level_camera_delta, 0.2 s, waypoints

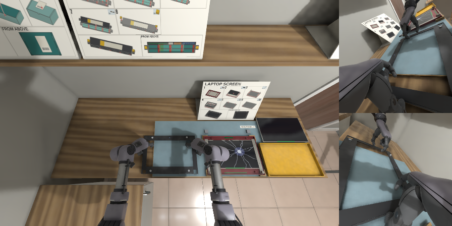R 155 894 163, -10 100 0, -77 -8 64, 38, tips 17 10 116, 24 83 117, 5 44 74, -11 40 66, -27 38 59. L -154 894 163, 10 100 0, -77 8 -64, 38, tips 16 -11 115, 24 -83 117, 5 -44 74, -11 -40 66, -27 -37 60. Base. Head 0 64. Camera 917, 0 90 43, 100 0 0

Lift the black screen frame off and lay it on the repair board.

R508500500501501500495t504505499i500500500m500500499r500500500l500500499 L490500500499500500494t504494500i500500500m500500499r500500500l500500500 B500499500 E502500
